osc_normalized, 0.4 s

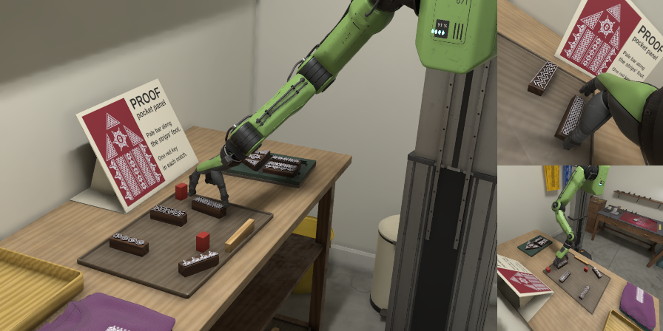R 292 -544 52, 0 -2 -100, 3 -100 2, 96, tips 15 -12 123, 24 104 125, 7 106 125, -10 41 66. Base. Camera 1601 526 854, -75 -54 -39, -59 80 3

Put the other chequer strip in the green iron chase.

[0.002, -0.002, -0.020, 0.007, 0.002, 0.001, -1.00, 0.000, 0.000, 0.000, 0.000, 0.000, 0.000, 0.000, 0.000, 0.000, 0.000, 0.000, 0.000, 0.000, 0.000, 0.000]
